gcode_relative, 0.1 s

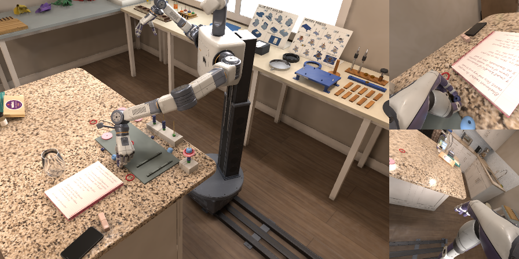R 338 -525 261, 0 0 -100, 100 0 0, 96, tips 15 -12 123, 21 106 124, 4 106 125, -13 107 122, -28 104 102. L 681 394 16, 25 4 -97, 18 -98 0, 5, tips 15 -32 125, 16 -59 126, 6 -44 71, -10 -40 63, -21 -40 56. Base. Camera 717 1505 1072, -27 -74 -62, -95 32 3

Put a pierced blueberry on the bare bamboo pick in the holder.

T2 G91 G1 X-1.4 Y-0.9 Z11.6 A0.0 B0.0 C0.0 S0.0
